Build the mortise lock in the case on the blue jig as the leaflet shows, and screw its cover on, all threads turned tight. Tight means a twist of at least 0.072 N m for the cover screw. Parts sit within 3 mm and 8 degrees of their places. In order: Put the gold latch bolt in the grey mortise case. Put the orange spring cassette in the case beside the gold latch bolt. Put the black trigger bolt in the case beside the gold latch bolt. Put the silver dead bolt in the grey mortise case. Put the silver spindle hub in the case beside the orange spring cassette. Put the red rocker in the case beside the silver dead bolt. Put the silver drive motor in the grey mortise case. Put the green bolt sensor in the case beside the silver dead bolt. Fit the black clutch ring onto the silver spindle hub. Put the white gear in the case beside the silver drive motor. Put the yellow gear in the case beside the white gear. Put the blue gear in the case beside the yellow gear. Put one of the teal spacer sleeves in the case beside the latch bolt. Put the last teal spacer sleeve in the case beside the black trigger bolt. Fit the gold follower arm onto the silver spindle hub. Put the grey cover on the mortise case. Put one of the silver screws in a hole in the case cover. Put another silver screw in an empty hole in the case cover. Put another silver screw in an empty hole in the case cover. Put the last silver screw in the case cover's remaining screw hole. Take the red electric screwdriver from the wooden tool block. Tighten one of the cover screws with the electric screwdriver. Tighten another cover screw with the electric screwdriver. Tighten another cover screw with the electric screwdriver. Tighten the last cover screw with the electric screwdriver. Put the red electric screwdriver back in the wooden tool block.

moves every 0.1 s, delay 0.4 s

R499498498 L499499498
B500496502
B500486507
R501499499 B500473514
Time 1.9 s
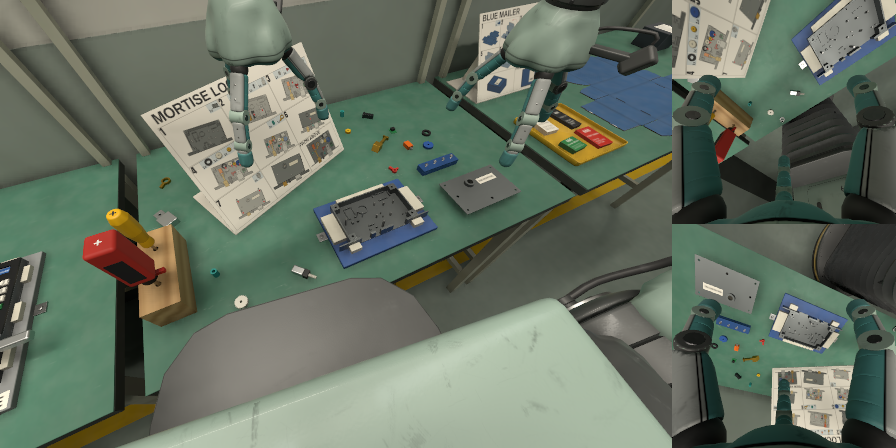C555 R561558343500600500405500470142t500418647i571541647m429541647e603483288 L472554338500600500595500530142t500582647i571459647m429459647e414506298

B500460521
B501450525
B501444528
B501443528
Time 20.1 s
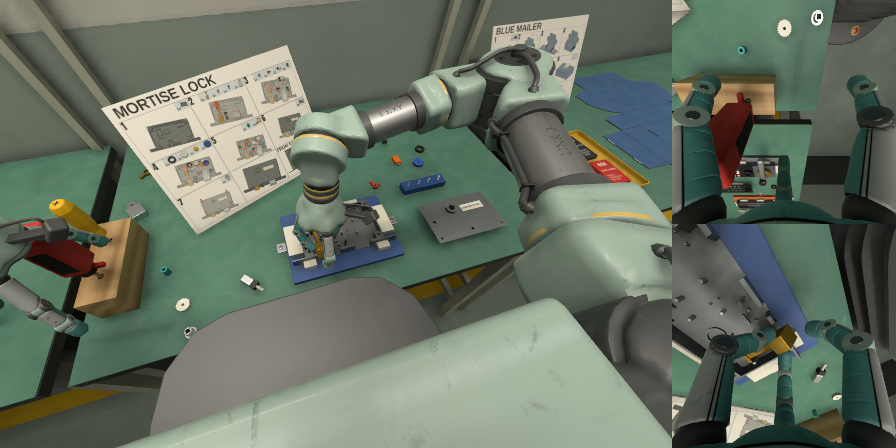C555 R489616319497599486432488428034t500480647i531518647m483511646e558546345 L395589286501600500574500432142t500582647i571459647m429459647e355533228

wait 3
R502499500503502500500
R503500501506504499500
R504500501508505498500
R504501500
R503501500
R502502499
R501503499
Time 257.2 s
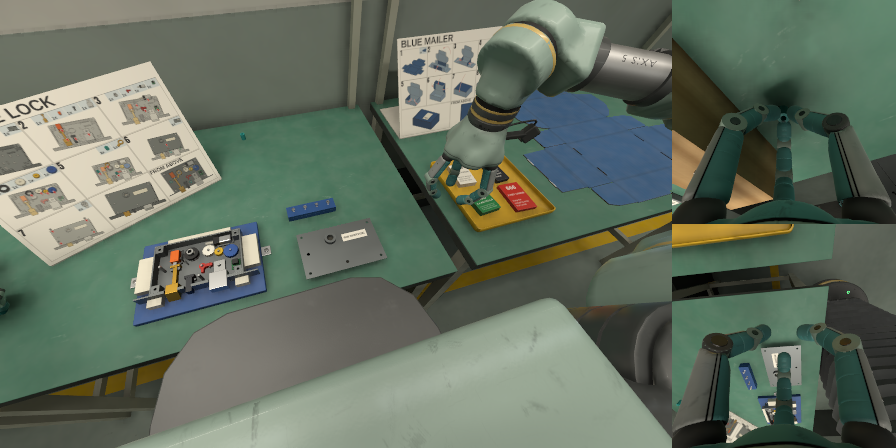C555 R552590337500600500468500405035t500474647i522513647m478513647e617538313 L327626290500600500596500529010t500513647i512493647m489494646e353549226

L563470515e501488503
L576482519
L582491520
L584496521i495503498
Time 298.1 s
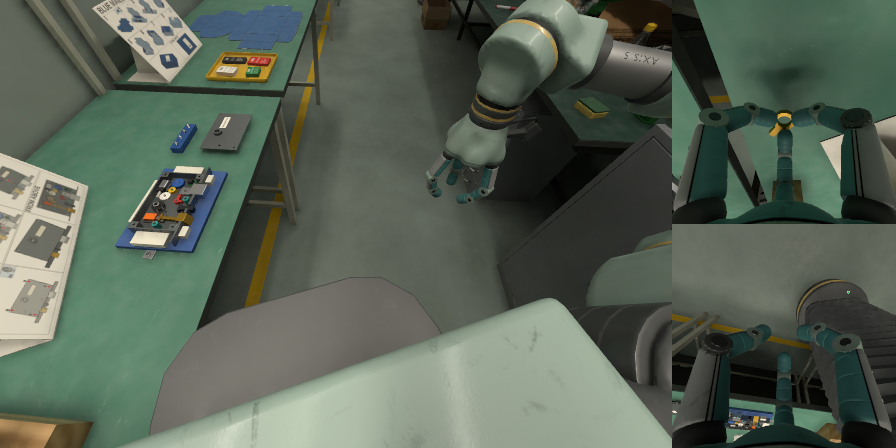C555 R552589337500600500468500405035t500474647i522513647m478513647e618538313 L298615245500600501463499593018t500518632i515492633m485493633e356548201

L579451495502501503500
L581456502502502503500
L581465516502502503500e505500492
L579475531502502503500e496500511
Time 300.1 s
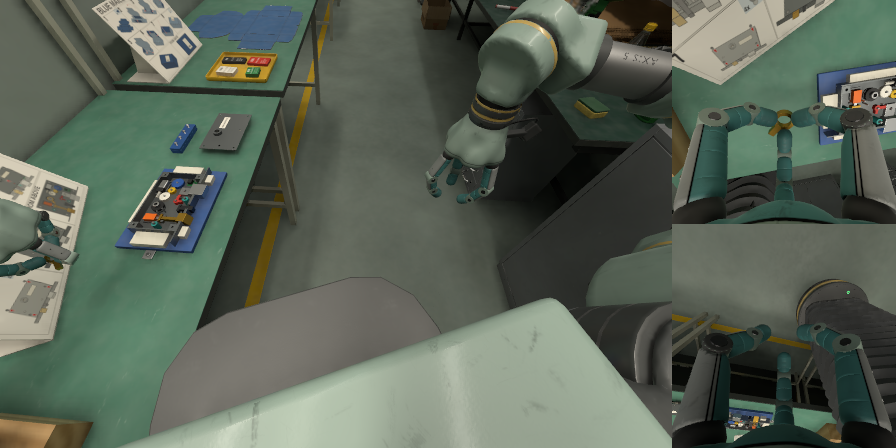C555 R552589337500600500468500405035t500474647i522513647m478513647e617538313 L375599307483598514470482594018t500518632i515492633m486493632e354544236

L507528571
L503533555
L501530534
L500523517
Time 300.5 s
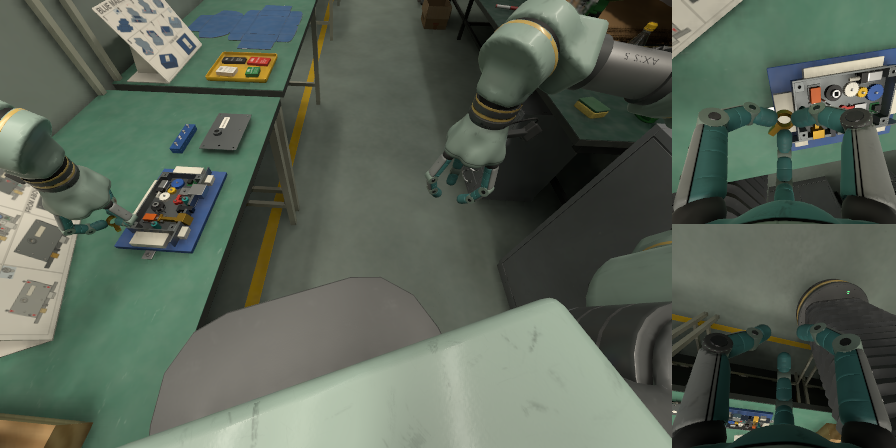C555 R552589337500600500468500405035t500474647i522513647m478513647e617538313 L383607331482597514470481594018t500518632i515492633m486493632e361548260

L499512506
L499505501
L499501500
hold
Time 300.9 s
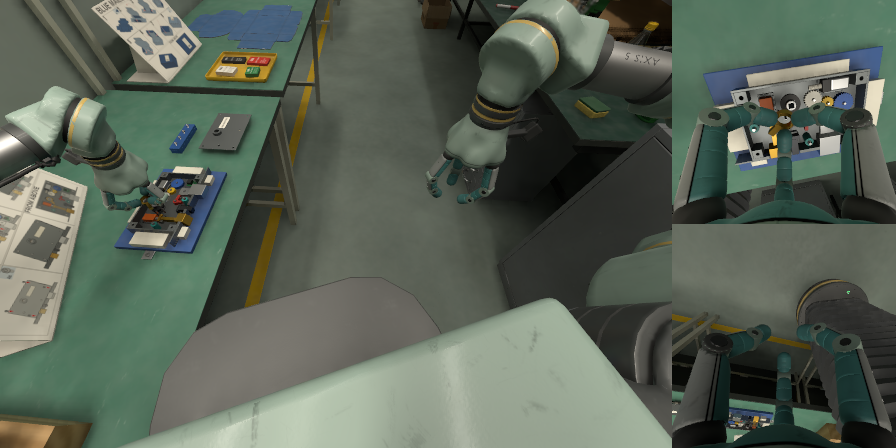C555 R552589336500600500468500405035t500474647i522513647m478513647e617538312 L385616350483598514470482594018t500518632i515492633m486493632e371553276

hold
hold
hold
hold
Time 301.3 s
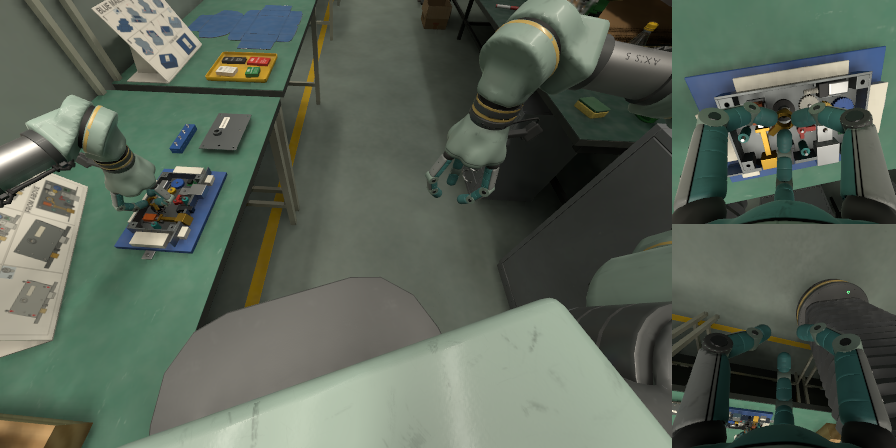C555 R552589336500600500468500405035t500474647i522513647m478513647e617538313 L385619352482597514470481594018t500518632i515492633m486493632e372555277

L499499498
hold
L499499498
L499499498
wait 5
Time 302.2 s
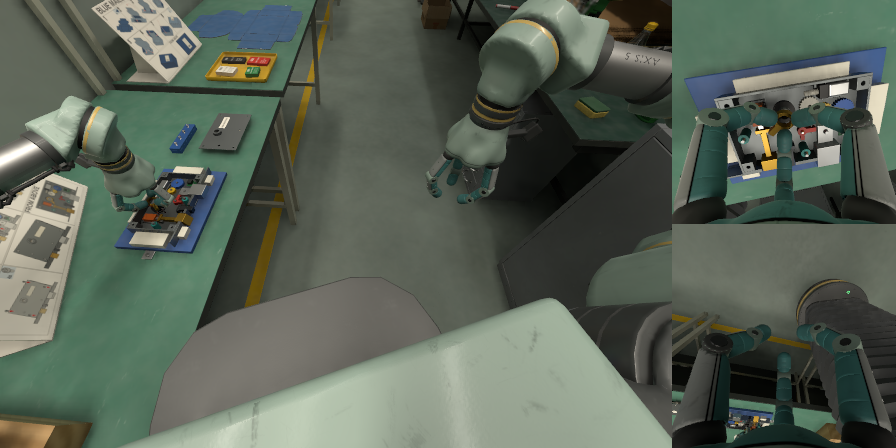C555 R552589337500600500468500405035t500474647i522513647m478513647e617538313 L385619352482597515470481594018t500518632i515492633m486493632e372555277

hold
hold
Lt500496498i491505494
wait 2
L500500499499499500500
L501502500499498500500
L501504500499497500500
L501505500
L500505499
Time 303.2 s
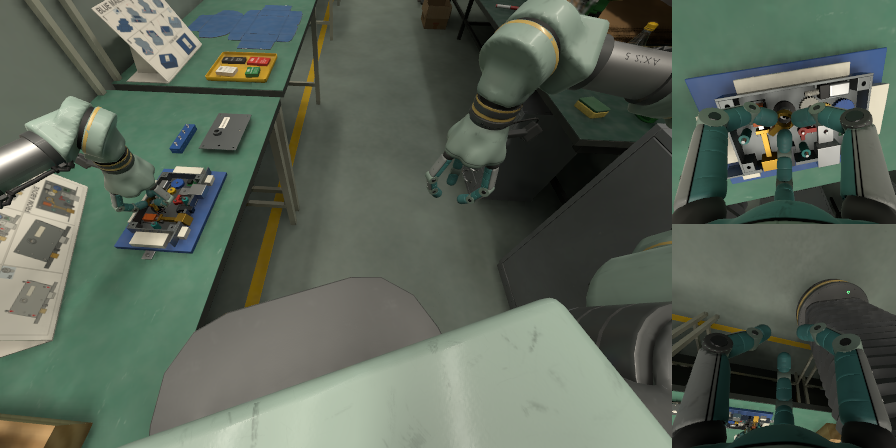C555 R552589337500600500468500405035t500474647i522513647m478513647e617538313 L384619352482597515470481594018t500518632i515492633m486493632e372555277

L498503500
L497501500498500497500
L497500501494500493500
L497500501490500488500
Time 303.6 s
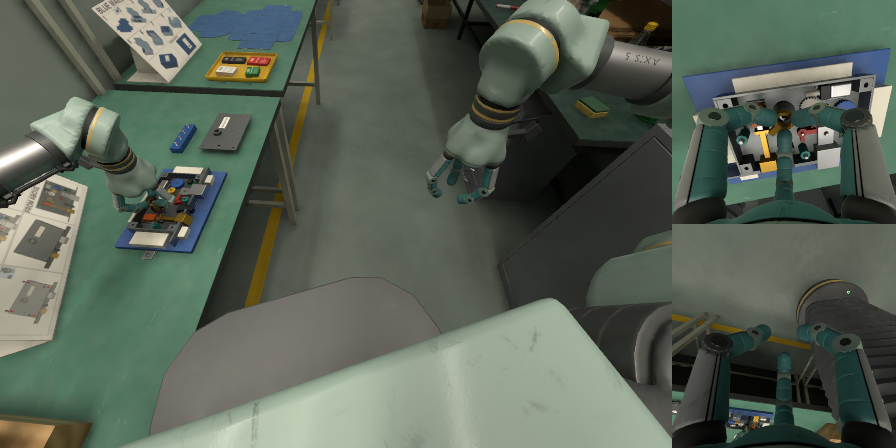C555 R552589337500600500468500405035t500474647i522513647m478513647e617538313 L385621352482597513468482593018t500518632i515492633m486493632e373556278

L497500501487500485500
L498501501489500486500
L499503500
L500504499
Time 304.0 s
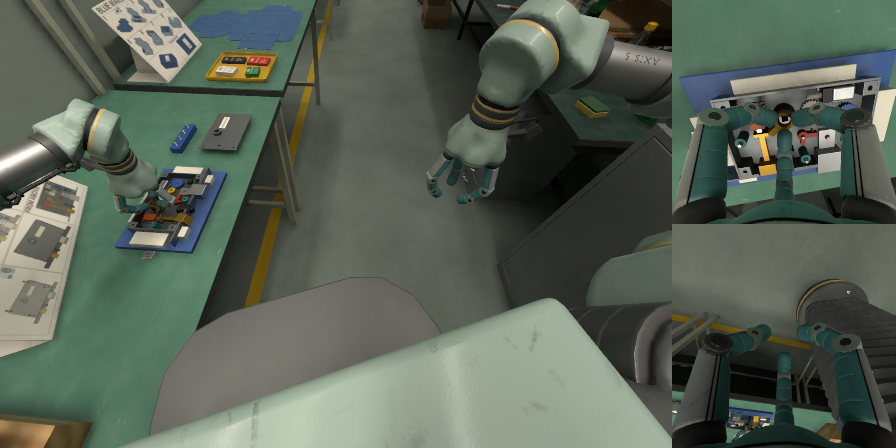C555 R552589337500600500468500405035t500474647i522513647m478513647e617538313 L384622353484598511468484593018t500518632i515492633m486493632e373557278

L501503498499500498500
hold
hold
hold
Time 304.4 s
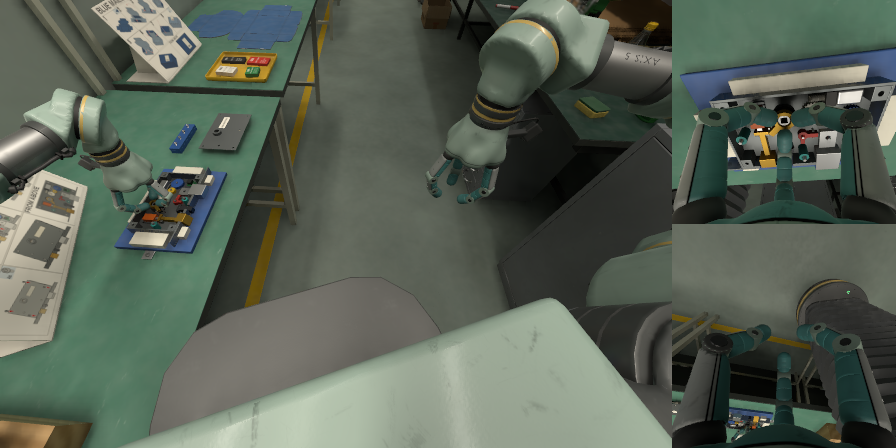C555 R552589336500600500468500405035t500474647i522513647m478513647e617538312 L384623353498600499466500594018t500518632i515492633m486493632e377556283

Lt500498499i495503497m505501498
Lt500499500i499500500m501500500
Lt500501500i501499500m499499500
Lt500503500i503498500m497498500
hold
Li502499500m498499500
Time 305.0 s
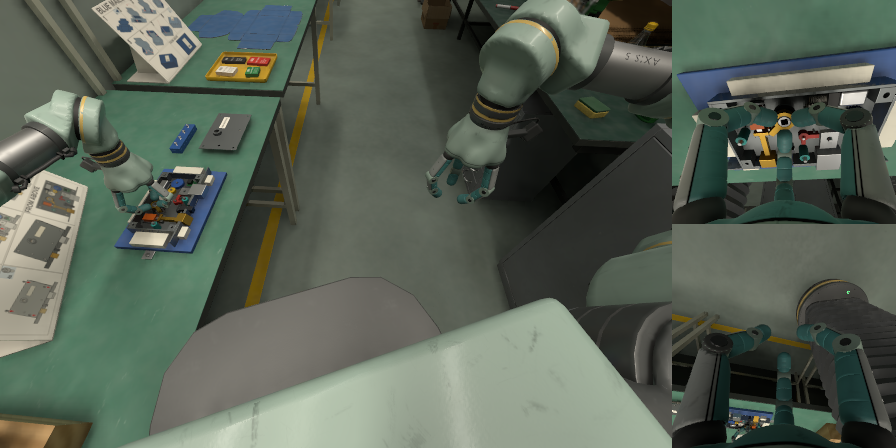C555 R552589337500600500468500405035t500474647i522513647m478513647e617538313 L384623353499600499466501594018t500518632i515492633m486493633e378557283

Lm498499500
Li500499500m499499500
hold
hold
hold
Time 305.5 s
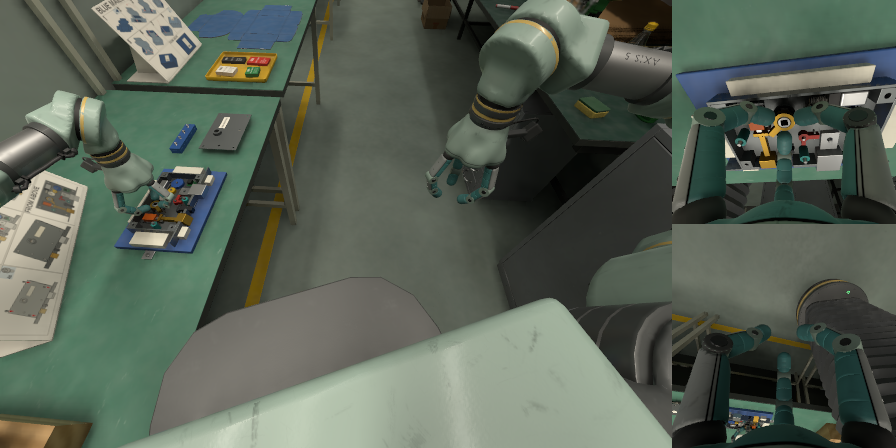C555 R552589336500600500468500405035t500474647i522513647m478513647e617538313 L384624353499600499466501594025t500521632i518490633m482490633e378557283

hold
L500498499
L500496499
L500491499
L500486498
L500482498
L500481498
L500483499
L500488499
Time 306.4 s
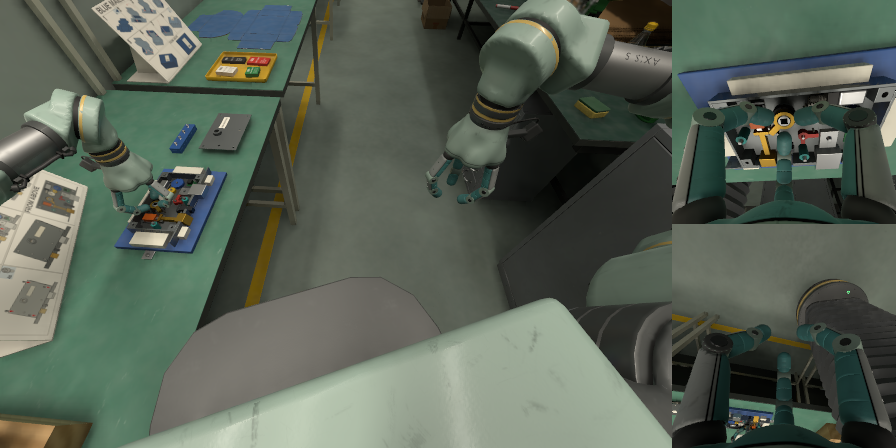C555 R552589336500600500468500405035t500474647i522513647m478513647e617538313 L384623353499600499466501594025t500521632i518490633m482490633e378556283

hold
hold
hold
hold
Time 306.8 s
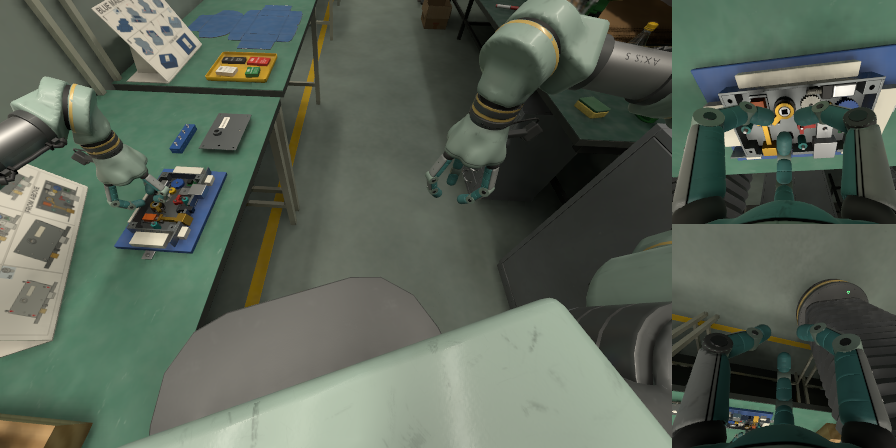C555 R552589337500600500468500405035t500474647i522513647m478513647e617538313 L384618353499600499466501594025t500521632i518490633m482490633e377554283

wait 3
Rt500497501i502501501m498501501
Rt500484504i514508504m486508504
Rt500466504i531518504m469518504
Rt500456500i542524499m458524499
Rt500463496i536521495m464520495
Rt500477496
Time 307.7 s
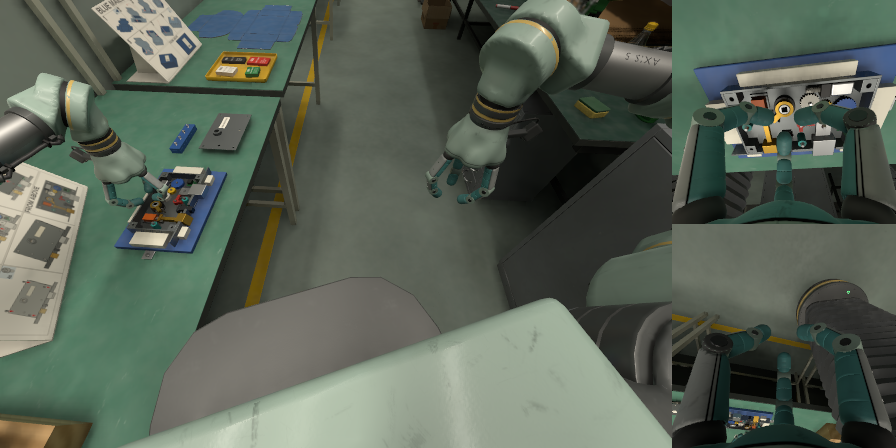C555 R552589336500600500468500405036t500474647i522513647m478513647e617538313 L384617353499600499466501594025t500521632i518490633m482490633e377553283

Rt500488497
Ri503502499m497502499
hold
Rt500500499
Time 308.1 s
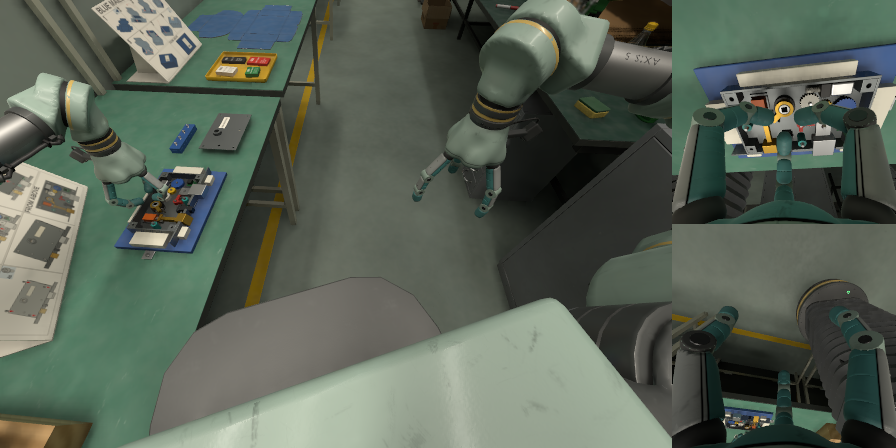C555 R552589336500600500468500405126t500429650i562536650m438536650e617538313 L384617353499600499466501594025t500521632i518490633m482490633e377553283

Rt500501500 L500496498
L500490496
L502482486
L504472468
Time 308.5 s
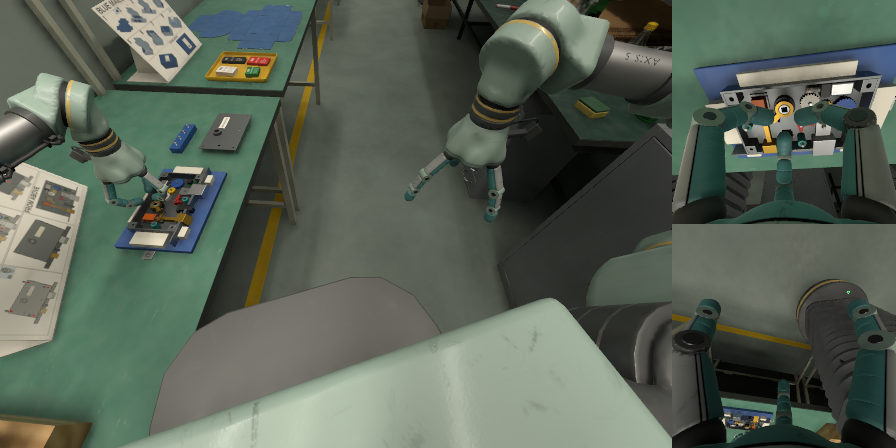C555 R552589337500600500468500405142t500417647i571541646m429541646e617538313 L384617353499600499466501594025t500521632i518490633m482490633e377553283

L507467449
L510465433
L511466424500500499500
L512468420
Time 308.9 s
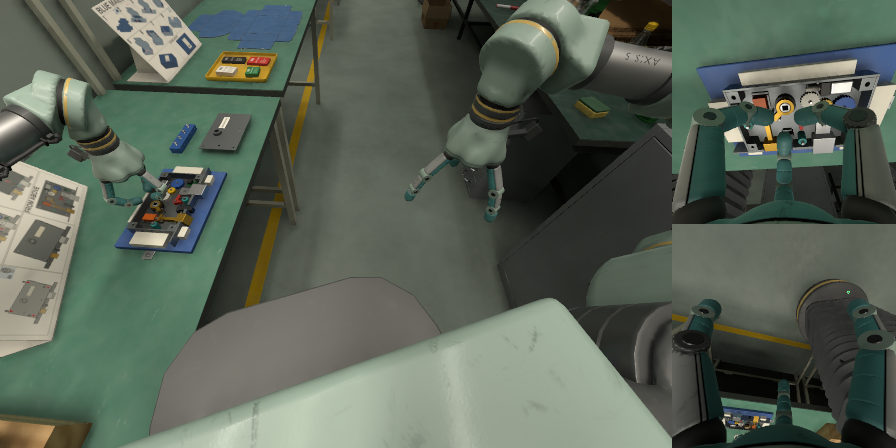C555 R552589336500600500468500405142t500418647i571541647m429541646e617538312 L384615352499600499466501594025t500521632i518490633m482490633e376552282

L512468419
L513469418
L513469418
L513470418500500499500
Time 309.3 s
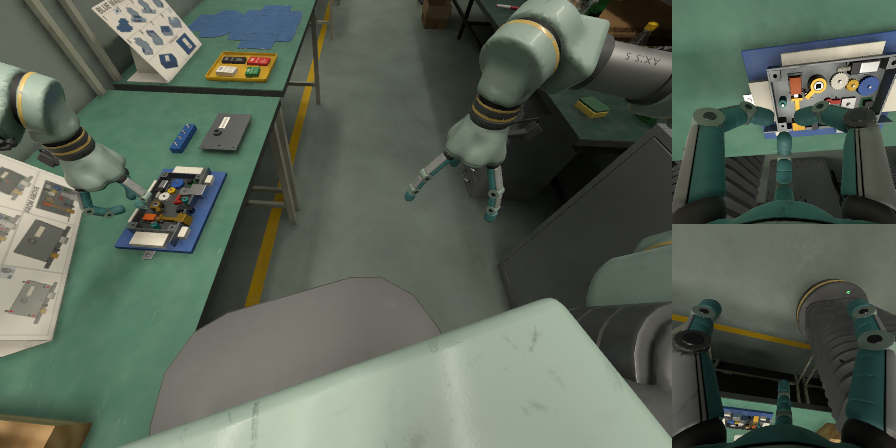C555 R552589336500600500468500405142t500418647i571541647m429541646e617538313 L387604334499600500467500594025t500521632i518490633m482490633e364546264

L512472422
L511476429
L509483444
L506491462
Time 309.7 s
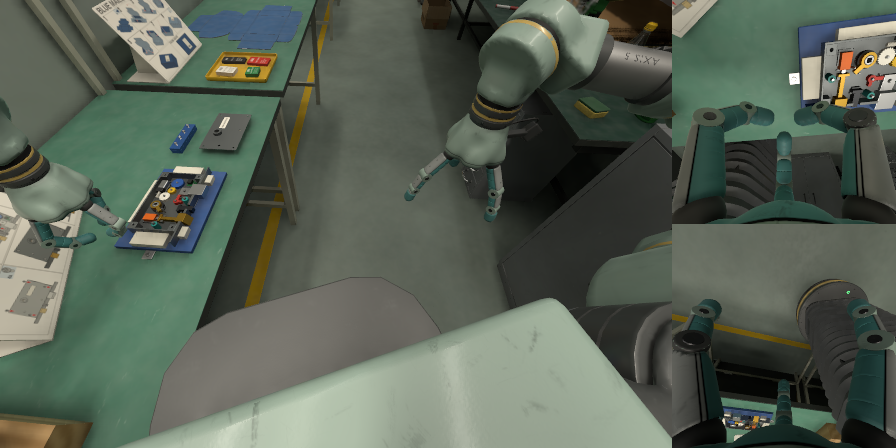C555 R552589337500600500468500405142t500418647i571541647m429541646e617538313 L391597313499600500466500594025t500521632i518490633m482490633e358543251

L504497479
hold
hold
hold
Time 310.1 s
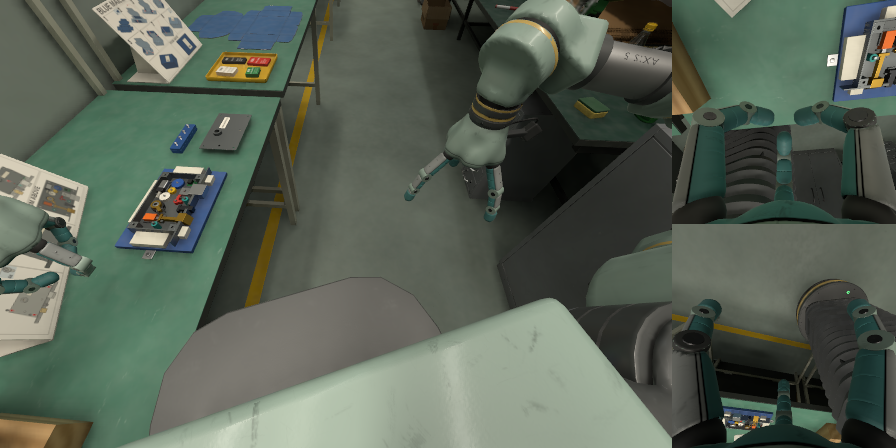C555 R552589337500600500468500405142t500418647i571541647m429541646e617538313 L394589290500600501466499594025t500521632i518490633m482490633e354541233

L500499498
hold
hold
B501499502
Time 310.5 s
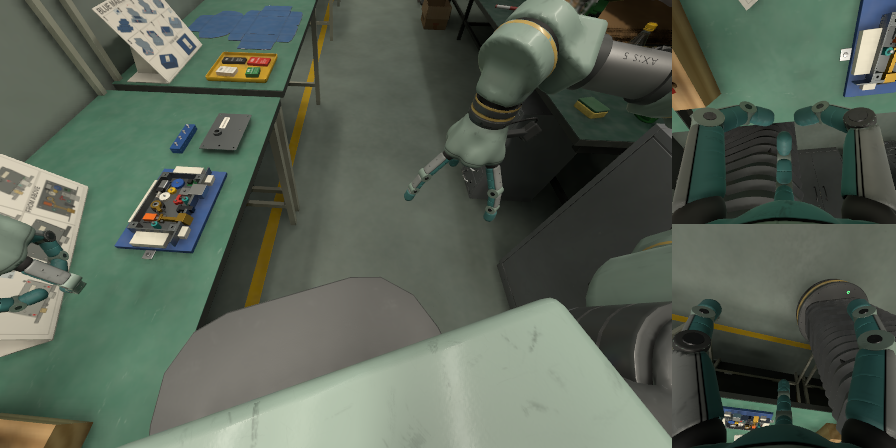C555 R551589337500600500468500405142t500418647i571541647m429541646e617538313 L395589287500600500467500594025t500521632i518490633m482490633e353541231

B503495507
B507489516
B512483526
B516477535
B520472543
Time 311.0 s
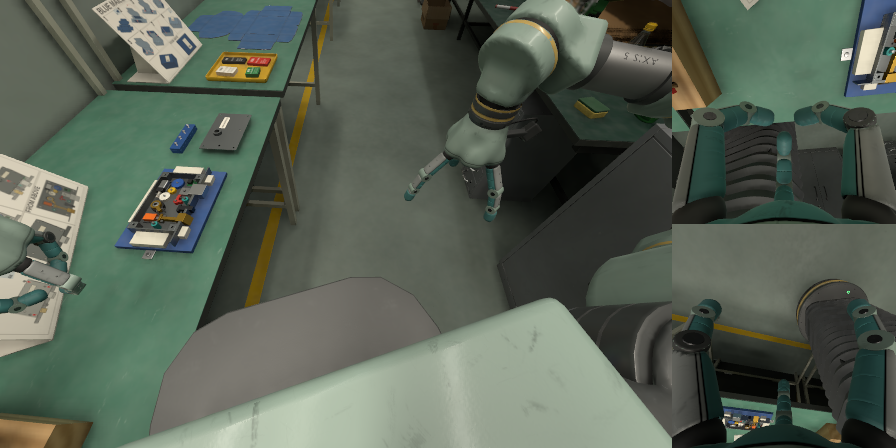C555 R552589337500600500468500405142t500418647i571541647m429541646e617538313 L395589287500600500467500594025t500521632i518490633m482490633e353541231

B524467551
B529462559
B532458566
B535455573
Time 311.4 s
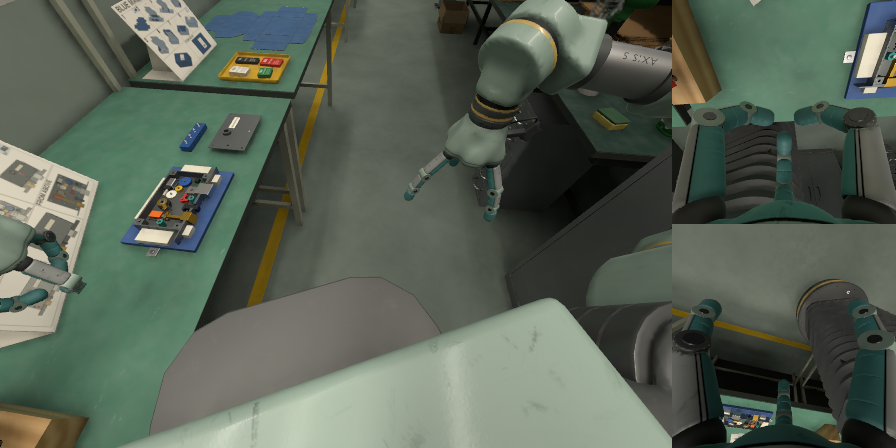C555 R552589337500600500468500405142t500418647i571541647m429541646e618538314 L395589287500600500466500594025t500521632i518490633m482490633e354541232

B537452578
B540448582
B542446585
B543445588
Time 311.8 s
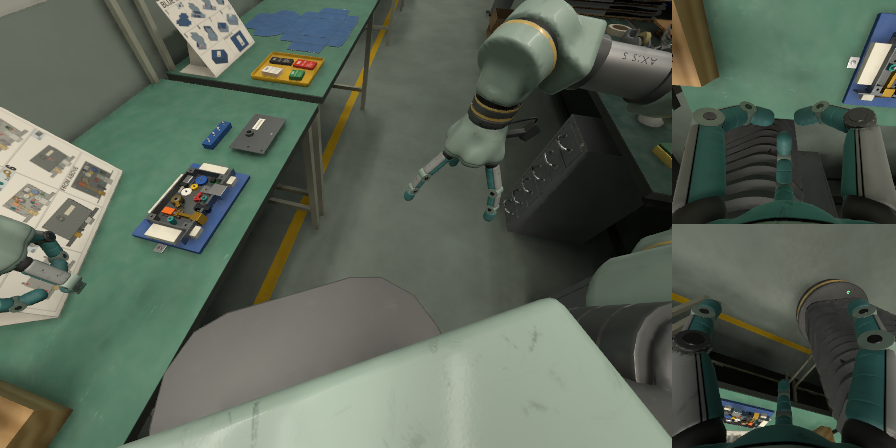C555 R551589337500600500468500405142t500418647i571541647m429541646e617538314 L395589287500600500466500594025t500521632i518490633m482490633e354541232

B544444590
B544443591
B544444590
B544445589
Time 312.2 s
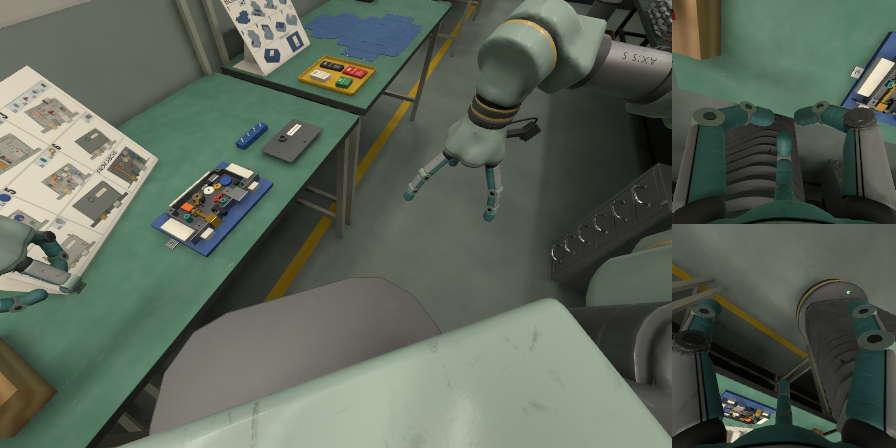C555 R551589337500600500468500405142t500418647i571541647m429541646e617538314 L395589287500600500466500594025t500521632i518490633m482490633e353541232

B543446586
B541447584
B538450579
B536453575
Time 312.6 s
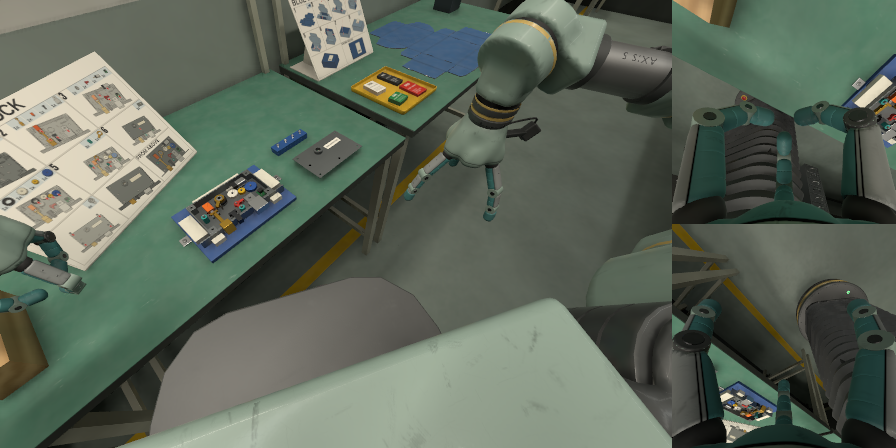C555 R551589337500600500468500405142t500418647i571541647m429541646e616538320 L395589287500600500466500594025t500521632i518490633m482490633e355541230

B533457568
B530461562
B526465555
B522470548
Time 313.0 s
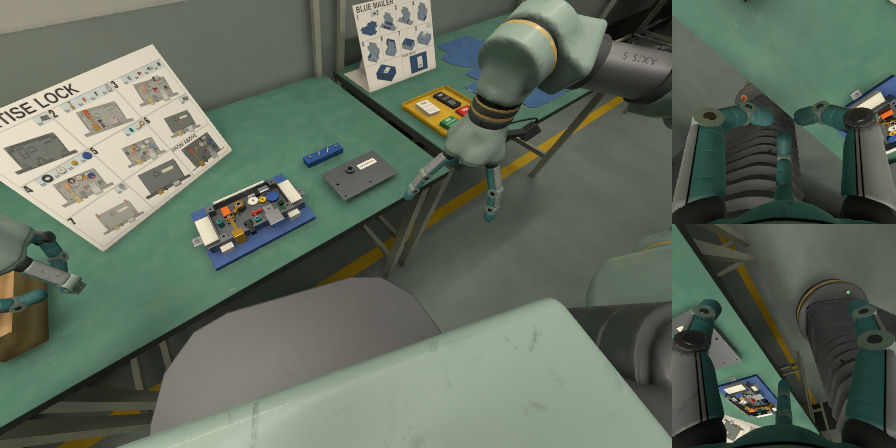C555 R551589337500600500468500405142t500418647i571541647m429541646e617538313 L395589287500600500466500594025t500521632i518490633m482490633e353541231

B518475539
B514481530
B509486520
B505492511
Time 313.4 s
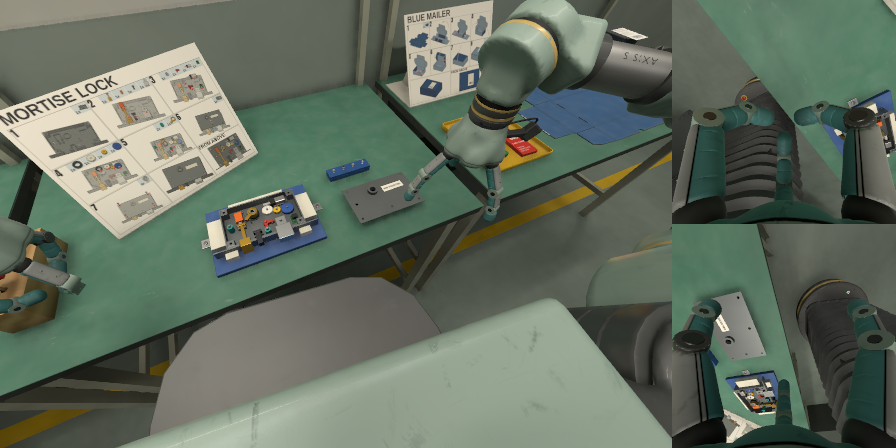C555 R551589337500600500468500405142t500418647i571541647m429541646e617538316 L395589286500600500466500594025t500521632i518490633m482490633e354541229

hold
hold
hold
hold
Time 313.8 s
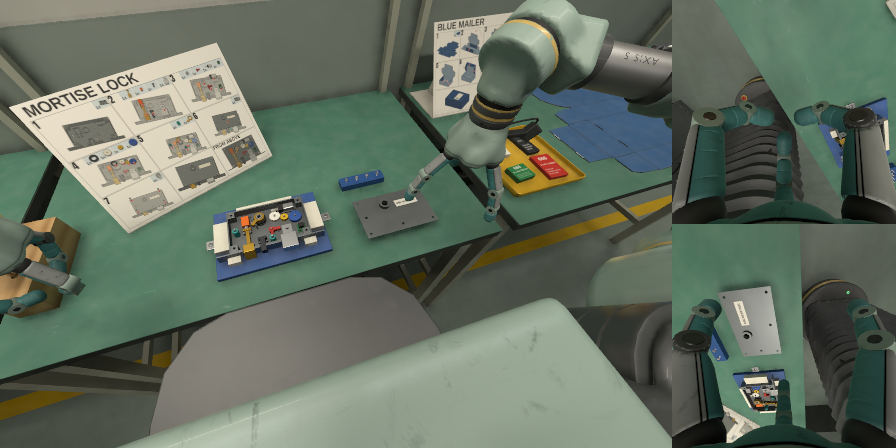C555 R551589336500600500468500405142t500418647i571541647m429541646e617538313 L395589286500600500466500594025t500521632i518490633m482490633e353541230

hold
hold
hold
hold
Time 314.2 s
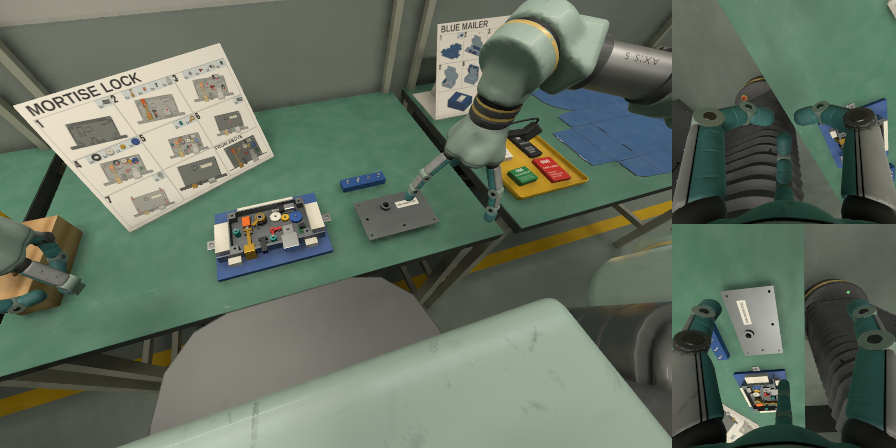C555 R552589337500600500468500405142t500418647i571541647m429541646e617538313 L395589287500600500466500594025t500521632i518490633m482490633e354541231

R499500499t500504500i496498500m504498500
R498501501t500512500i489494500m511494500
R495504503500502500500t500512500i490494500
R491507506500504500500t500510500i491494500m510495500
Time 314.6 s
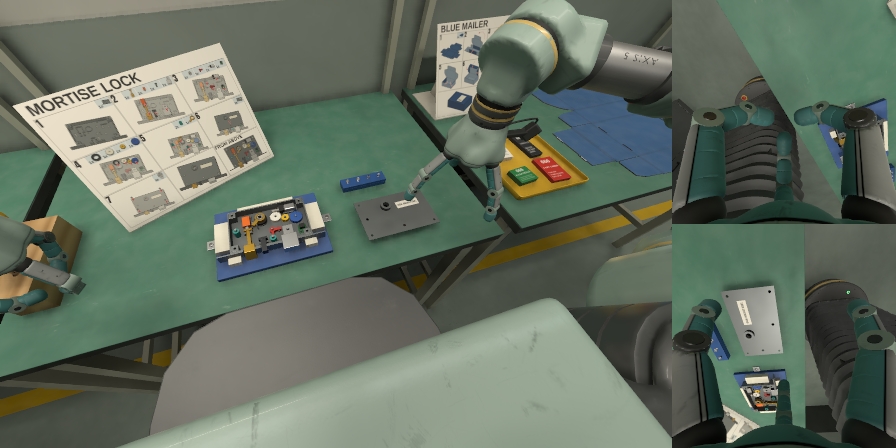C555 R551589337500600500468500405142t500418647i571541647m429541646e617538313 L395589287500600500467500594025t500521632i518490633m482490633e353541231

R488509508500507500500t500506500i491494500m510494500
R487511509500510500500t500505500i490494500m510494500
R486512510500512500500t500505500i490495500m510494500
R486512510500513500500t500506500i490495500m510494500
R486512510500513500500t500507500i490495500m510494500
